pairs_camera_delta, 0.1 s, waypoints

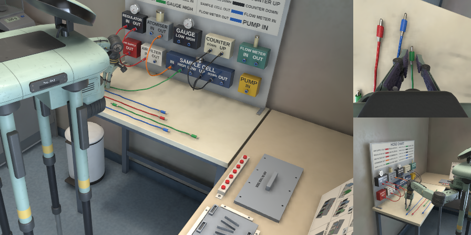R -363 -182 1989, -28 70 65, 30 -58 75, 20. Base. Camera 984, 8 -84 -54

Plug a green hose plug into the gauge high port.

position x=-1 y=+4 z=+3 rotation rx=+0.0 ry=+0.5 rz=+0.3 | base forward=+0 left=+0 turn_left=+0.0
